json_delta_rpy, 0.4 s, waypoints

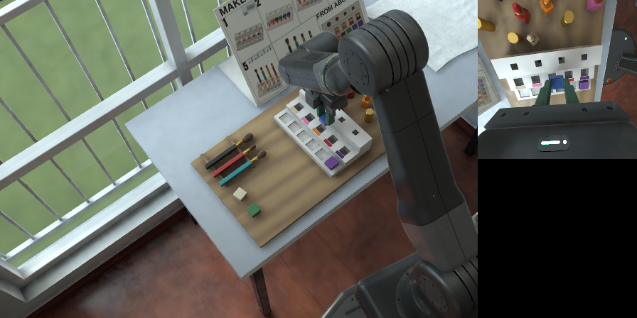R 560 -21 102, -11 -3 -99, -98 -19 11, 25. Base. Camera -56 379 1251, 46 -12 -88, -42 -90 -10

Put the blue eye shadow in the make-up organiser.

{"arm": {"position": {"x": -52.2, "y": 40.2, "z": -32.8}, "rotation": {"roll": -0.4, "pitch": 2.4, "yaw": 1.5}, "grip": 0.00}, "base": {"forward": -0.2, "left": 0.1, "turn_left": 0.0}}
